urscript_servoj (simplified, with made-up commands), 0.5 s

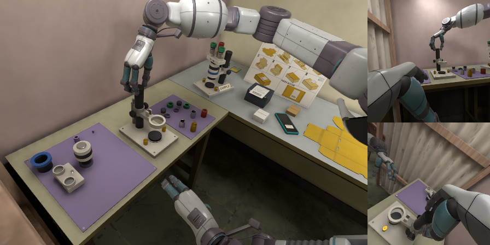R joints 119 51 -91 88 119 -65 -53, 770 -202 214, 1 0 -100, 10 99 0, 41, tips 21 27 153, 34 89 155, 9 89 154. L joints 1 12 -12 141 28 -42 9, 458 18 31, 32 -60 -74, -89 9 -46, 119, tips 21 14 152, 30 -130 154, 6 -130 154. Torso joints 419. Base. Camera 402 366 636, 22 -72 -65, -91 -39 13
right: servoj([2.0826, 0.8862, -1.5838, 1.5409, 2.0773, -1.1358, -0.9280])
right: rq_move(166)
right: set_thumb([0.021, 0.027, 0.153])
right: set_index([0.034, 0.089, 0.155])
right: set_middle([0.009, 0.089, 0.154])
left: servoj([0.0139, 0.2116, -0.2028, 2.4644, 0.4928, -0.7416, 0.1655])
left: rq_move(0)
left: set_thumb([0.021, 0.014, 0.152])
left: set_index([0.030, -0.130, 0.154])
left: set_middle([0.006, -0.130, 0.154])
set_torso([0.419])
set_base([0.000, 0.000, 0.0000])

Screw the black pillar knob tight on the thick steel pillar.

right: servoj([2.0544, 0.7678, -1.5432, 1.3566, 2.1933, -1.4426, -1.3659])
right: rq_move(167)
right: set_middle([0.009, 0.088, 0.154])
left: servoj([0.0126, 0.2125, -0.2036, 2.4630, 0.4935, -0.7388, 0.1643])
left: set_thumb([0.021, 0.013, 0.152])
set_base([0.000, 0.000, -0.0001])
